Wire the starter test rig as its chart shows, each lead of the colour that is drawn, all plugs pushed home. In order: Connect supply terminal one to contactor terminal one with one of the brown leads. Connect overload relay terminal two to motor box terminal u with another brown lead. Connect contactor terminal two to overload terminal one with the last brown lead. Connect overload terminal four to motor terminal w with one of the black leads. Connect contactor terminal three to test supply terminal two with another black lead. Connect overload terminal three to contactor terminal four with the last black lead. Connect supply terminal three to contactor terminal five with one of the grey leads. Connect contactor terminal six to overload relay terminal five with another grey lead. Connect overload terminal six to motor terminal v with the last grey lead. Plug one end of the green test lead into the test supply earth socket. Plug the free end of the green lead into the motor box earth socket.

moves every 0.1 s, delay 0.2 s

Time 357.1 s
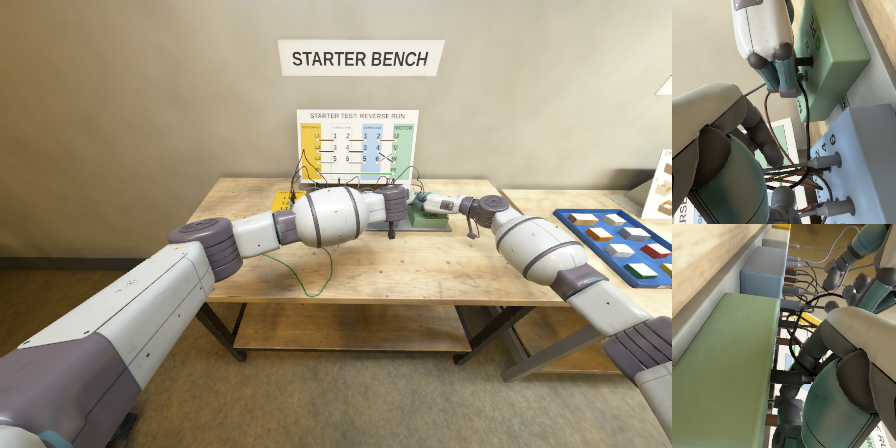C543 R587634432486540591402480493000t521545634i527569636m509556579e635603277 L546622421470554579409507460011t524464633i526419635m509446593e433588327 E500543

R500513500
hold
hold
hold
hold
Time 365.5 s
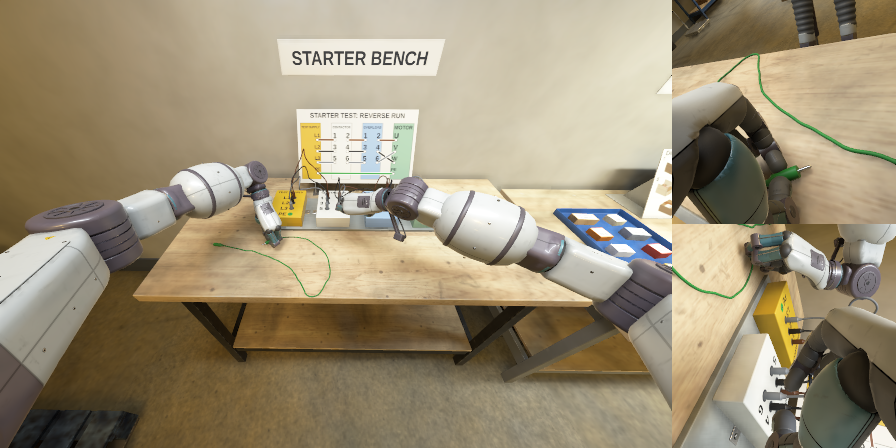C543 R518622402504568573401495511011t525536633i526580635m508554593e631585294 L439654393496600496434500576000t524455632i527429635m509444579e390571320 E500543

hold
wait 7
L499494500
L499486501502499500500t501492497i502510495
L500480501505495499500t501491496i502511494
L502479500509491498500t501489496i502512494
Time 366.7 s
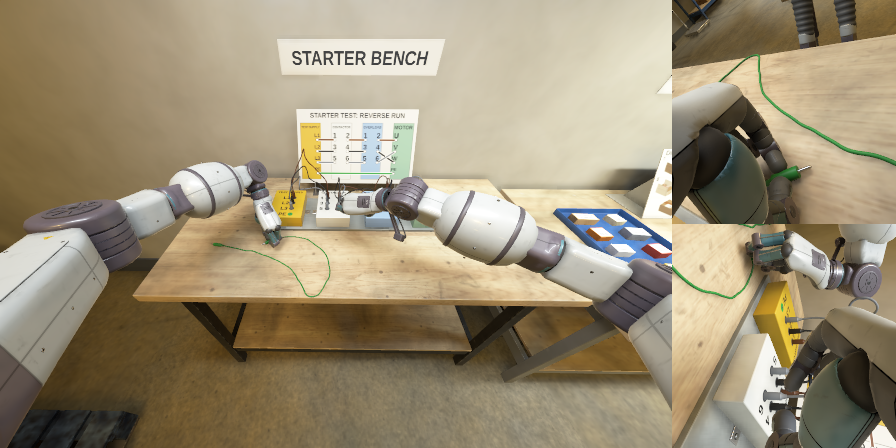C543 R518623402504568573401495511011t525536633i526580635m508554593e631585294 L438652393496600496434500576000t524455632i527430635m509444578e390571320 E500543

L502479500512489497500
L502478501513488497500e464488477
L502478501514487496500e464488476
L503478501514486496500e465489474
L503480500514487496500
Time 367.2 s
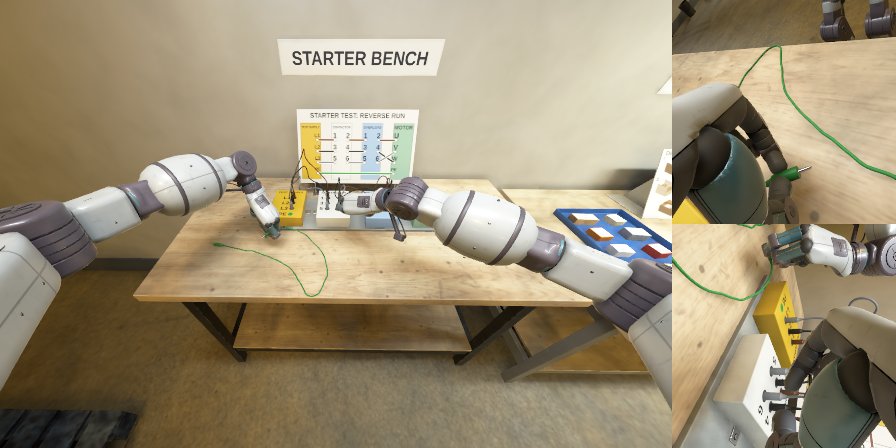C543 R518622402504568573401495511011t525536633i526580635m508554593e631585294 L439643394497599511424491565000t524455633i527430635m509444578e376567312 E500543

L503479501514487496500
L502479501514487496500
L503479500514487496500
L503480500514487496500
L504480501514487497500e480491479
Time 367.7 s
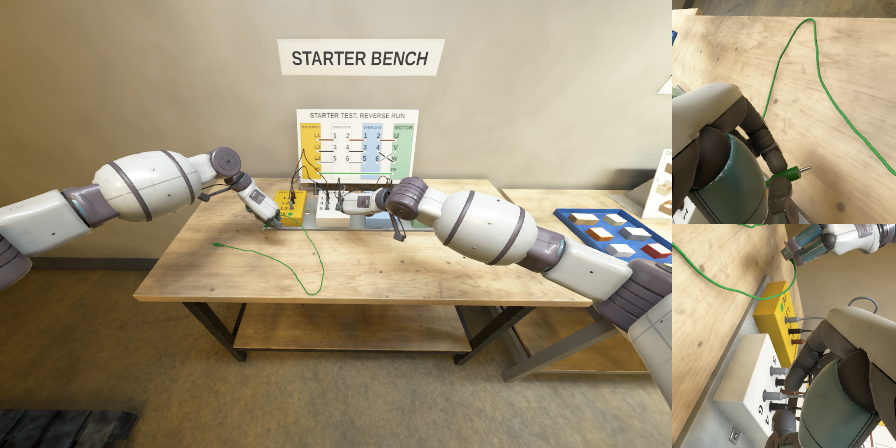C543 R518623402504568573401495511011t525536633i526580635m508554593e631585294 L441632396497594534411482542000t524455633i527430635m509444578e361562300 E500543

L503480501514487497500e482490481
L504480502514487497500
L505484503514487496500
L508486505514487496500
L510491508514488497500
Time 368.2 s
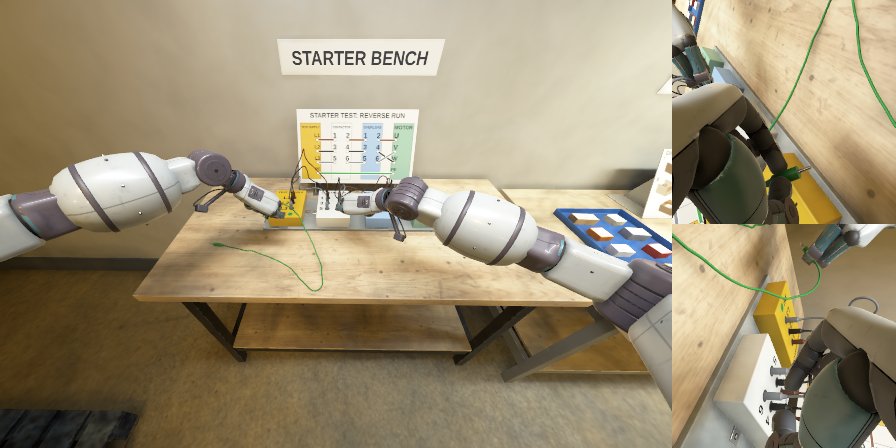C543 R518623402504568573401495511011t525536633i526580635m508554593e631585294 L442622397491584554403480515000t524455633i527430635m509444578e351558290 E500543

L512495510514488497500i503512492
L515499513514487497500
L516502514514487497500
L515503515515487498500
L513505516515487498500
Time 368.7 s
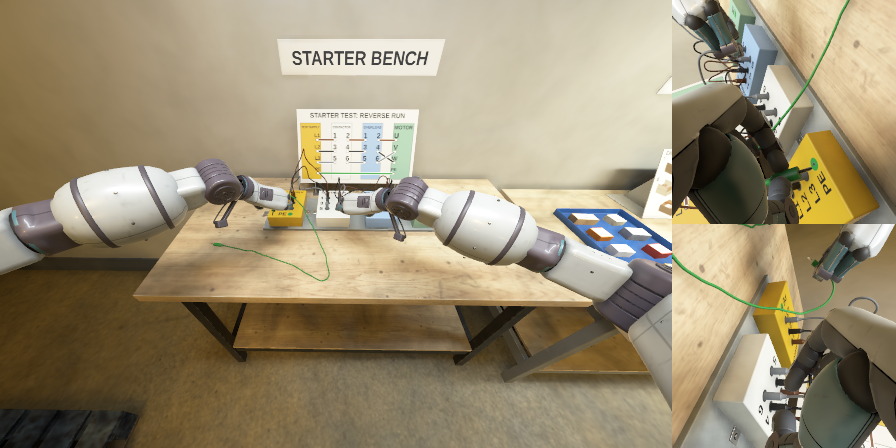C543 R518622402504568573401495511011t525536633i526580635m508554593e631585294 L448617403480569570402486486000t524455633i529430635m509444578e350561288 E500543

L511507516515487497500e516537504
L508509517515487497500
L505512517515486498500
L503515516514486498500
L502514514513488498500
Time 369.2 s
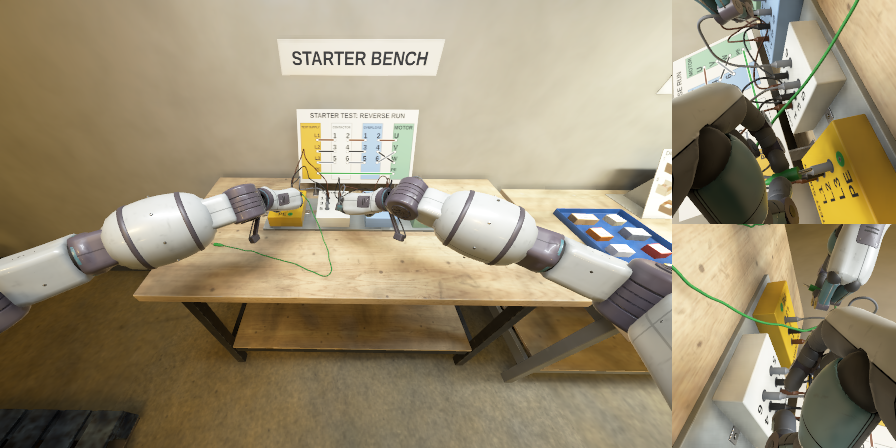C543 R518623402504568573401495511011t525536633i526580635m508554593e631585294 L453619411466552579407497462000t524455633i529430635m509444578e357577290 E500543

L500511512511490499500
L500508507507494500500t503490496
L500504503503497500500
hold
hold
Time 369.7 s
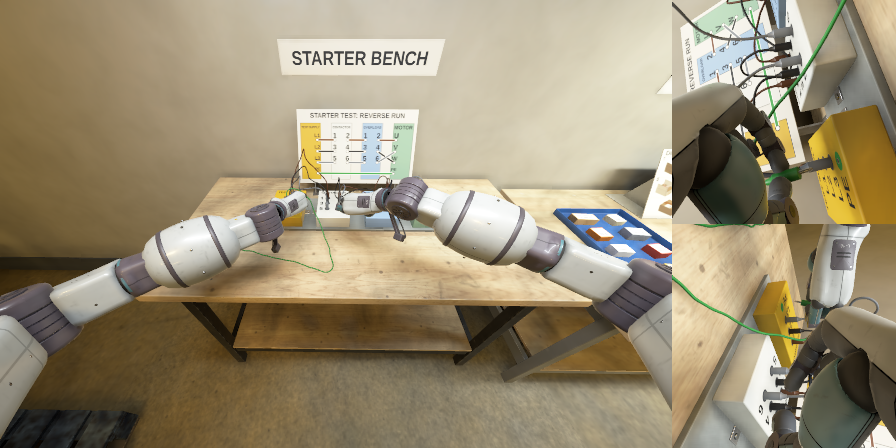C543 R518623402504568573401495511011t525536633i526580635m508554593e631585294 L453623417455540580415507448000t524455633i529430635m509444578e366595290 E500543

hold
hold
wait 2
L500504501505499500500
L500508502510498500500
L500513502512498500500
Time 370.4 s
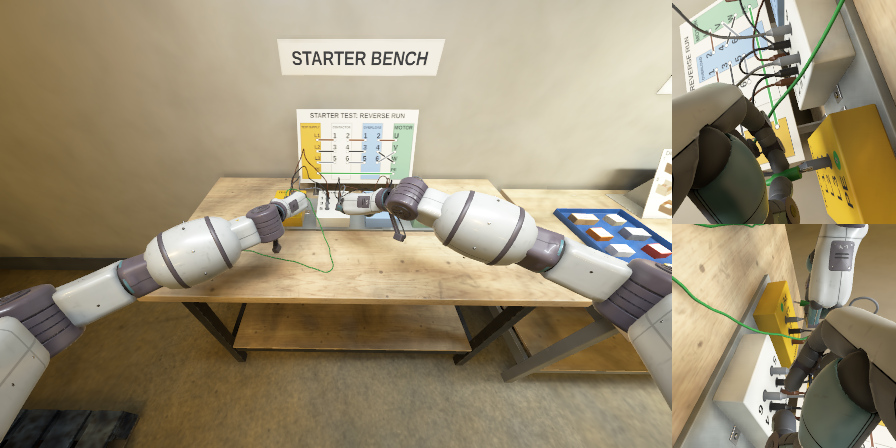C543 R518623402504568573401495511011t525536633i526580635m508554593e631585294 L453624417454540580415507448000t525455633i529430635m509444578e367595290 E500543

L500511503512498500500
L500509502508499500500e507516493
L501509500504499501500e504508497
L499507500
L500509499
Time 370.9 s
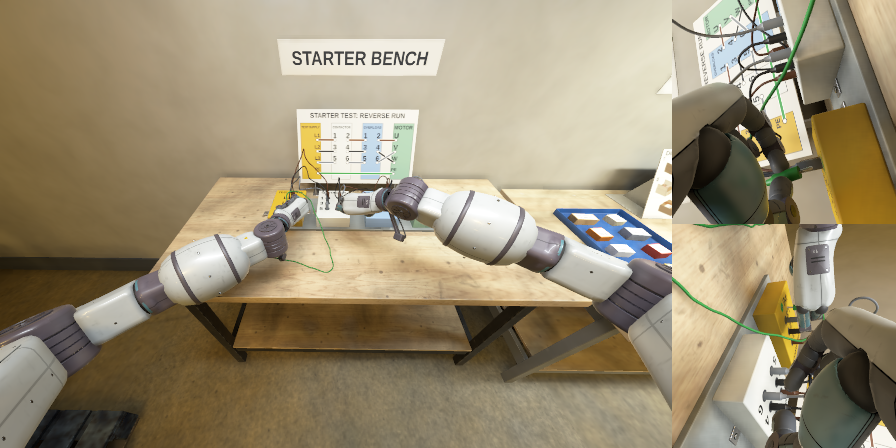C543 R518623402504568573401495511011t525536633i526580635m508554593e631585294 L453627419452527583417516447000t525455633i529430635m509444578e371606285 E500543

L501506498
L502503497
L502502496
L502502496
hold
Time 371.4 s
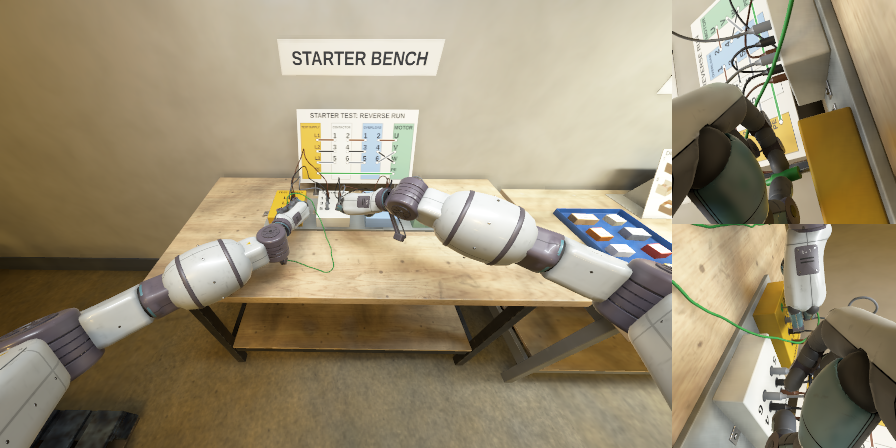C543 R518623402504568573401495511011t525536633i526580635m508554593e631585294 L453630418451525584417516447000t525455633i529430635m509444578e372607285 E500543

hold
hold
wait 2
L501503499500500499500t504487494i501514491m500500501
L501506499t505479489i503521486
L501508499500500499500t505478488i504522485
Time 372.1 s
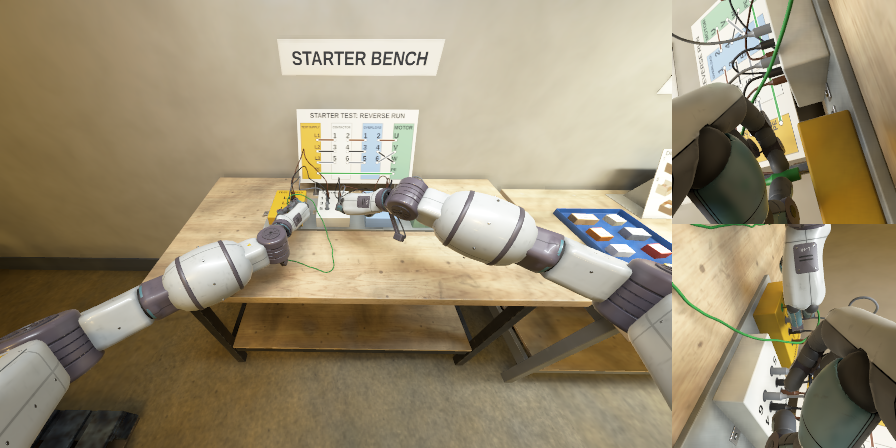C543 R518623402504568573401495511011t525536633i526580635m508554593e631585294 L453631417451525584417516447000t524455633i529430635m509444578e372608284 E500543

L501510500501500499500t506477488
L501511500
L501513500500500499500m500500499
L501516500500500499500
L501517500t505478487i505522486
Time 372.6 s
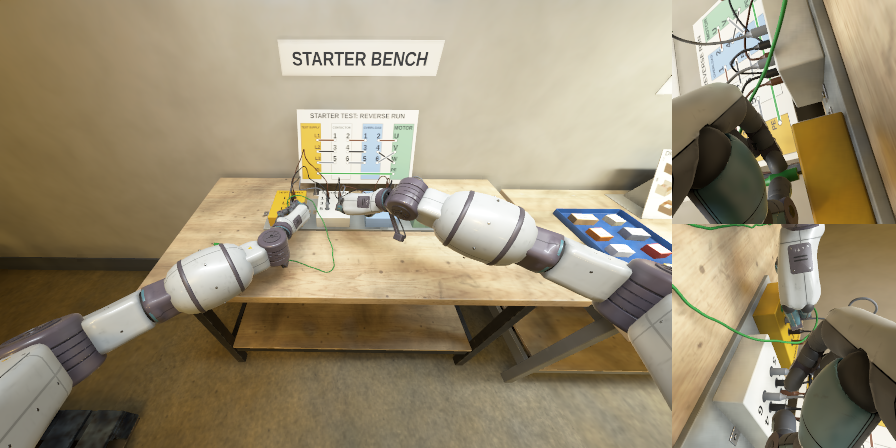C543 R518623403504568573401495511011t525536633i526580635m508554593e631585295 L453632417452525584417518447000t523454633i527430635m509444579e372610284 E500543

L500516500
hold
hold
hold
L499507501
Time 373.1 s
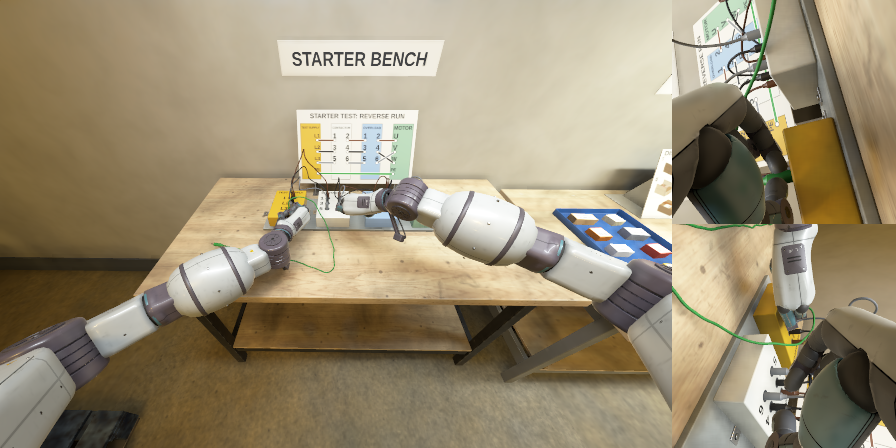C543 R518623403504568573401495511011t525536633i526580635m508554593e631586295 L453635417452525584417519447000t520453633i527430635m509444578e373612283 E500543

L499503501500500501500t506483491i504518490
L499501500t502494497i501507497
L499500500t500501500i500500501
L499500501i500499500
Lt500501500
L499499501i500499499
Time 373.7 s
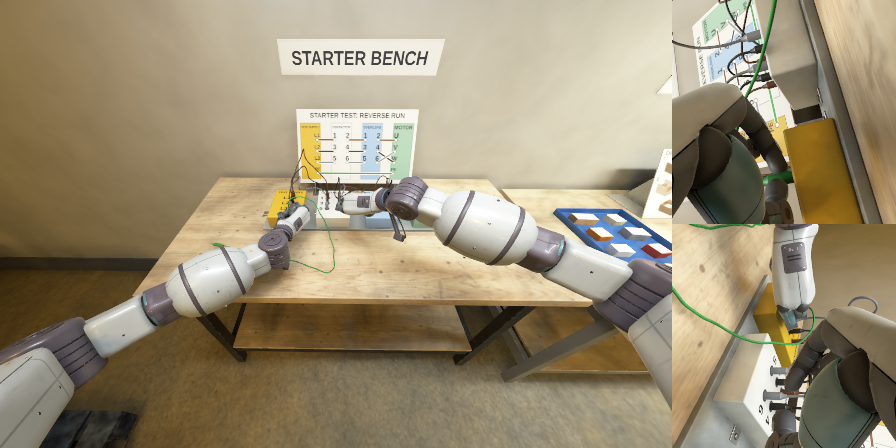C543 R518622402504568573401495511011t525536633i526580635m508554593e631585294 L454634416452525584417519447000t520455633i527429636m509444578e373611282 E500543

L499498500t500503500i499497500
L501495497t501508501i499493500m500501504
L503491494t503510500i499490499m500502508e496495501
L507482487500500499500t503506500i499493499m500502509e494491502
R498499499500501501500 L507472481498500498500t503502500i500498500m500500508
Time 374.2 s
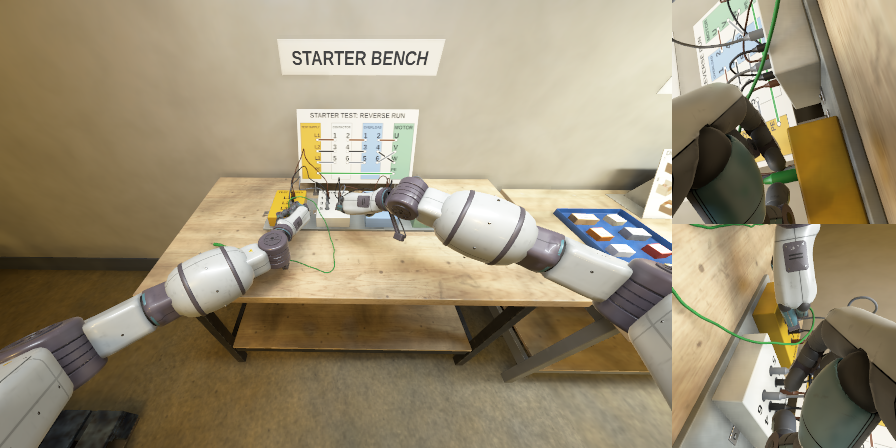C543 R518622402504568573401495511011t525536633i526580635m508554593e631585294 L454633416452524584417519447006t520461633i526423636m509445581e373611282 E500543

R487489498498505503500 L499462475494500497500m500499506
R474479496495509504500 L486457473491500495500m500499504
R460472496493513506500e469511523 L474456471488501493500i500501500
R453474495492515507500 L466460469485501492500m500500501e457450485
R448481494492516507500 L461463468484501493500e455445479
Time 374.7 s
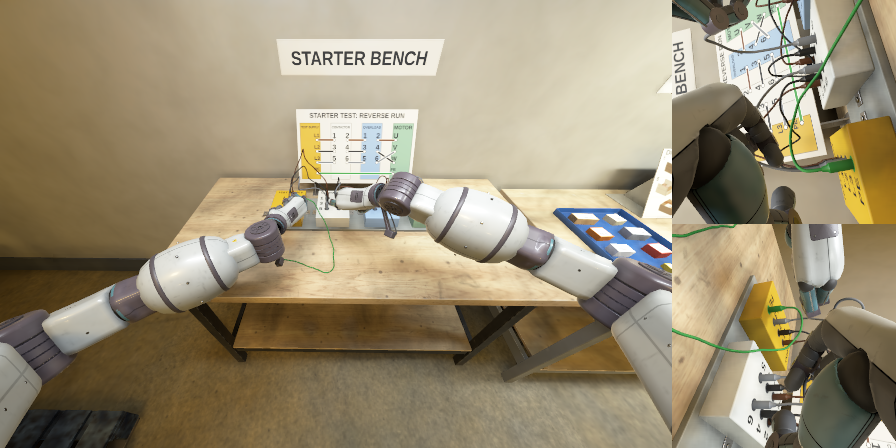C543 R511617402507572570402491519011t525536633i526580635m508554593e627588296 L452616405453534582418519446012t524465633i526419635m509446592e364603281 E500543

R446487494493516507500 L460465467484501492500e457444473
R444495493493517508500 L460469465484501492500
R443498493493517508500 L460469465484501492500
R441498493492516507500 L459468466483502492500
R441499493492516507500 L458468466483502492500
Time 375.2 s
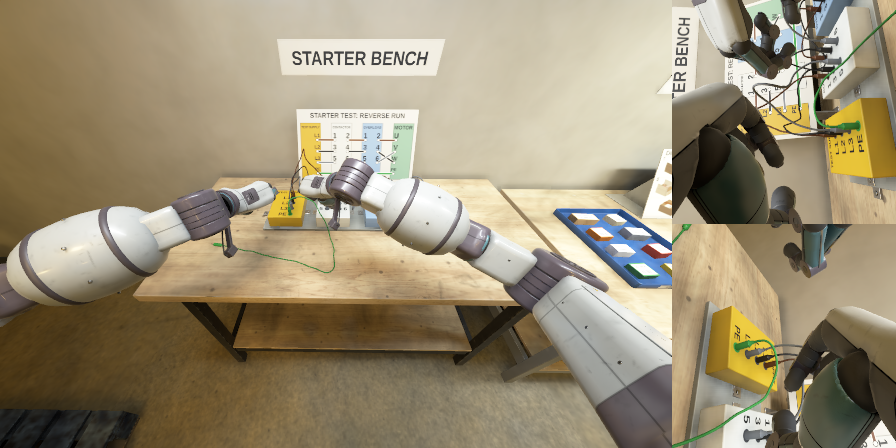C543 R485610398514582556414482547011t525536633i526580635m508554593e604596309 L434600387461559571419514443011t524465633i526419635m509446592e343577270 E500543

R441500492493516507500e434511514 L458468466484501491500
R442500492493516507500e434508511 L458469466484501492500
R443499493493516507500e433505508 L458469467483501492500
R443499493493516508500e432504504 L458469467483501492500
R442500494493516508500e433501502 L459469467484501491500
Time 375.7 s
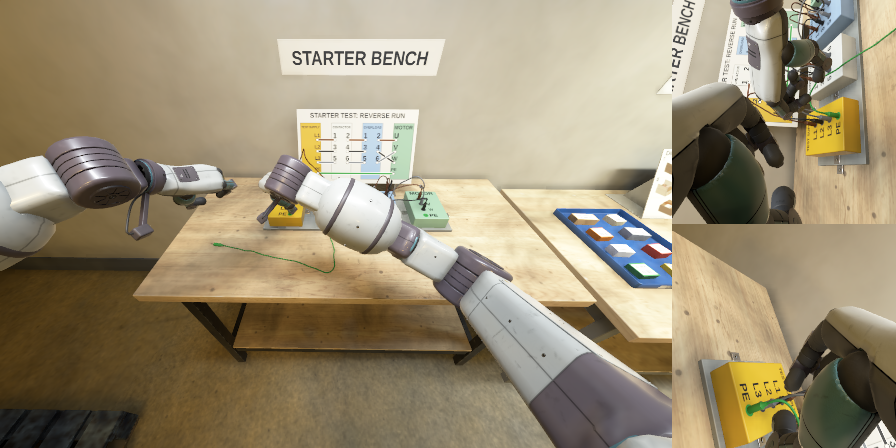C543 R459610395516590541431480569011t525536633i526580635m508554593e571603317 L417587371471578555419510442011t524465633i526419635m509446592e330553248 E500543

R442500493493516507500e438490505 L458469467484501491500
R444503493492516507500e449475511 L458470466483501492500
R448506494493515507500e459465514 L458469467484501492500
R457513496493514507500e468467512 L460470468484501492500
R465520496494514507500e473475507 L462471469484501492500
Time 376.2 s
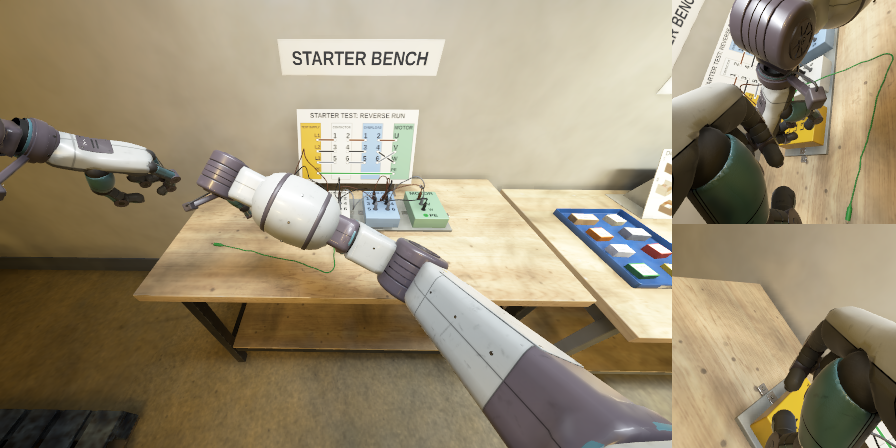C543 R428611391512597523458484590011t525536633i526580635m508554593e539599321 L395571351485594529418505442011t524465633i526419635m509446592e326539228 E500543

R474526497494513507500e480482504 L466475472486501493500
R479529498494511507500e484484503 L470477477488500495500
R483532499495510506500e488486503 L473480480489500495500
R487534499495510505500e489487503 L477482483490500496500
R488536499495510505500e488489502 L485489489493500497500
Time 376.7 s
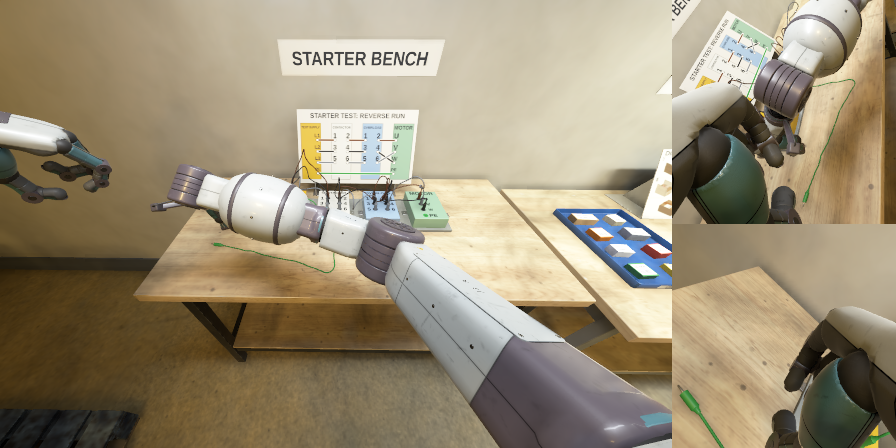C543 R412623389504599510481491598011t525536633i526580635m508554593e526587325 L378558336496600508418501443011t524465633i526420635m509446592e325534218 E500543

R488533499495510506500e487488501 L493495496497500499500
R488533499495510506500e486493498
R490529499495509505500e485502495
R494519499497506503500
R498508500
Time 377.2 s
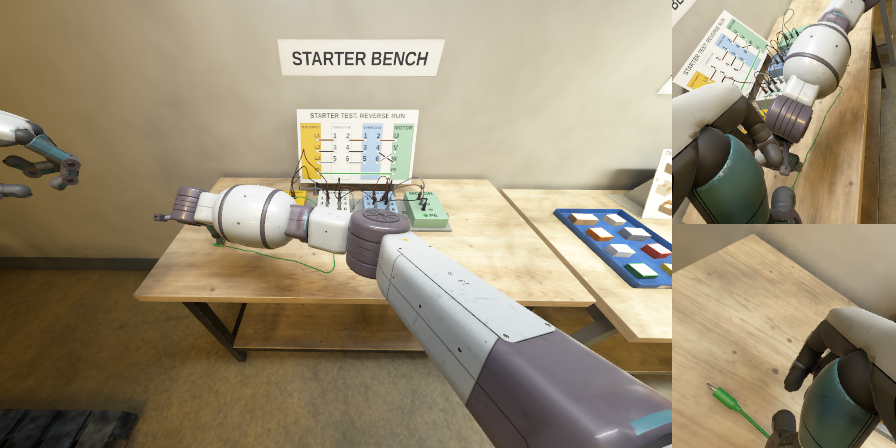C543 R406639388497600503498497600011t525536633i526580635m508554593e519581325 L373554331500600501417500444011t524465633i526420635m509446592e325534217 E500543

hold
hold
hold
R488506501500499500500
R478513501500498500500
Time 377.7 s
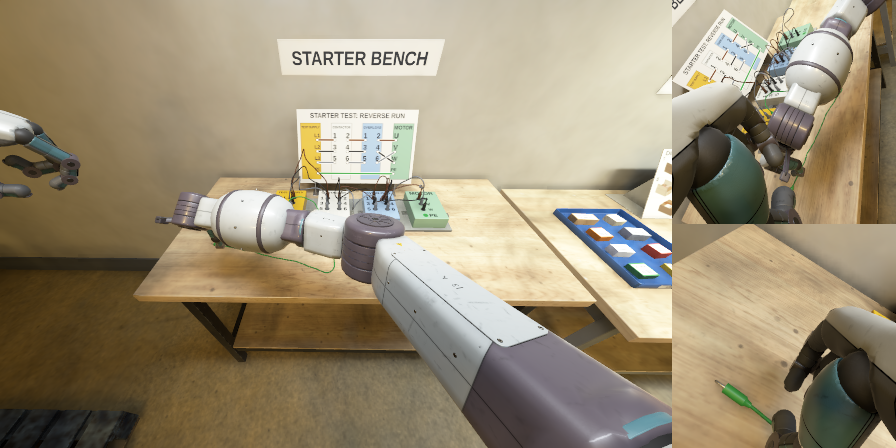C543 R405643388495600500503500600011t525536633i526580635m508554593e516583324 L373554331500600500417500444011t524465633i526420635m509446592e325534217 E500543

R473518500
R478519501500499500500
R487518500
R496516501
R500512501e498502498
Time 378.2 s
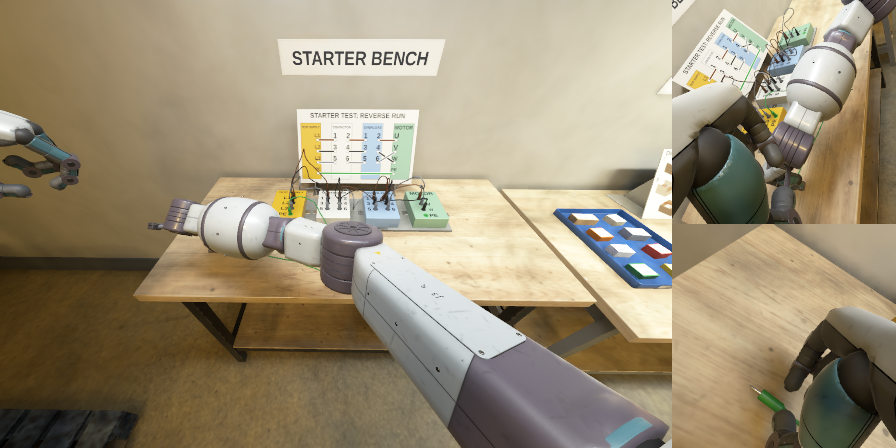C543 R395651389495600499501501600011t525536633i526580635m508554593e506584319 L373554331500600500417500444011t524465633i526420635m509446592e326534217 E500543

R500509500
hold
R499502499
hold
hold
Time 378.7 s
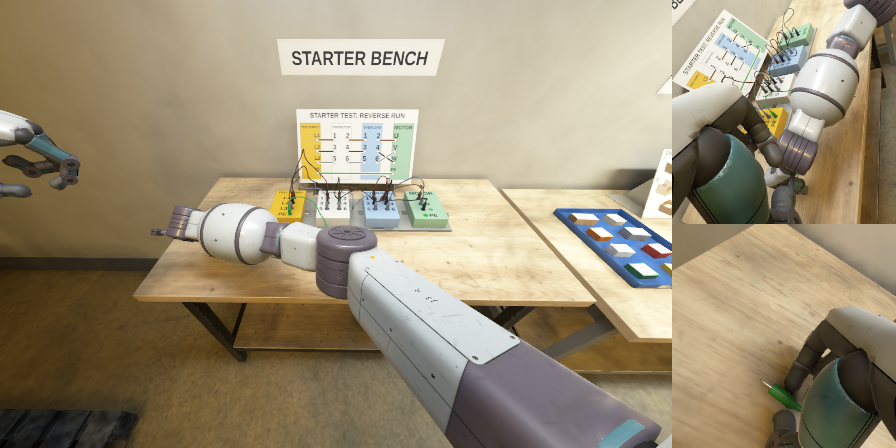C543 R394655389495600500501500600011t525536633i526580635m508554593e503585318 L373554331500600500417500444011t524465633i526420635m509446592e325534217 E500543

hold
R500502500t499502500i500497500
R500503500t499503500i500496500
Rt500503500i501496501
R500503500t500503500i500496501
Ri500496501
Rt500503500i500496500
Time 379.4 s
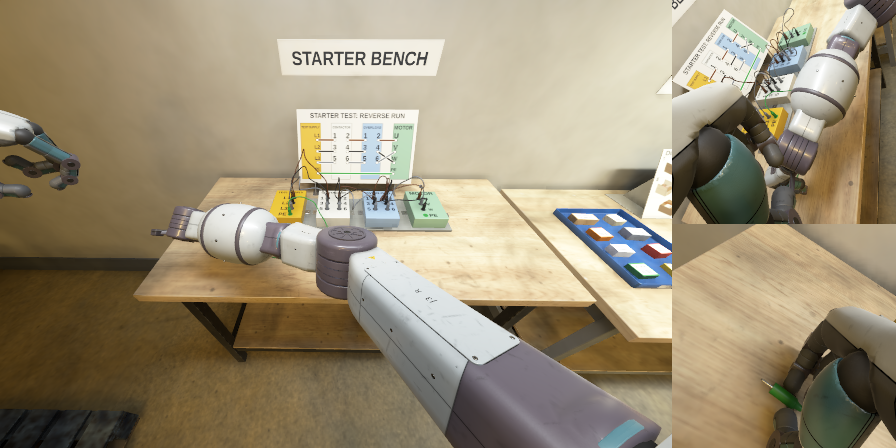C543 R394655389494600500501500600008t524538633i526577634m508554593e503585318 L373554331500600500417500443011t524465633i526420635m509446592e325534217 E500543

Rt500503501i500496501
Rt500503501i500496501
Rt500499500i500501500
Rt501502498i501498498m500500499
Rt501506497i501495497m500499496
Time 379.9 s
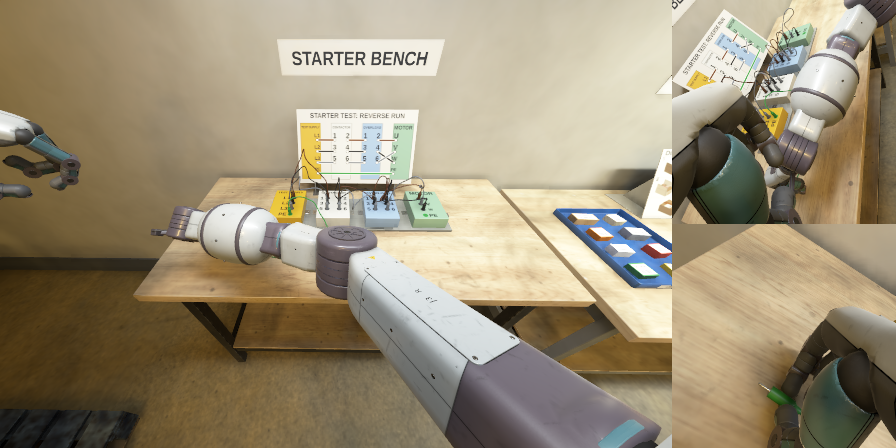C543 R394655389494600500501500600001t524542633i527572635m508554593e503585318 L373554331500600500417500444011t524465633i526420635m509446592e325534217 E500543

Rt501508497i501492497
Rm500500496
Rt501508497m500500496
Ri501493497m500500496
R501498500t502510496i502491496m500500496
